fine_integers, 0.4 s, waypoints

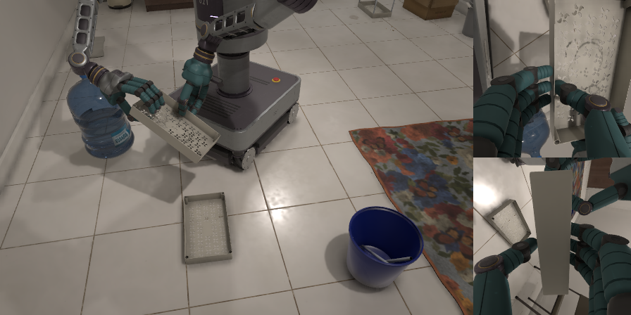R 589 11 472, -21 86 -47, -23 42 88, 54, tips 0 -46 231, 37 36 234, 0 36 234, -37 38 234. L 457 65 424, 43 -18 -88, 88 31 37, 0, tips 0 14 231, 37 -10 231, 0 -12 232, -37 -13 232. Camera 1332 999 1291, -59 -44 -68, -58 81 -2
58880,1098,47241,4692,-26013,-15886,5359,0,-4563,23084,3685,3621,23360,0,3626,23363,-3685,3751,23399,45737,6485,42417,15974,21264,1608,0,0,1430,23132,3685,-997,23102,0,-1166,23165,-3685,-1314,23209

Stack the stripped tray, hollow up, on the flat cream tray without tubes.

60362,-5181,50805,4717,-25952,-15909,8345,0,-5763,23184,3685,5421,23460,0,5426,23463,-3685,5451,23499,45802,6611,42376,15973,21239,1659,0,0,-769,22097,3685,305,22497,0,121,22579,-3685,2,22637
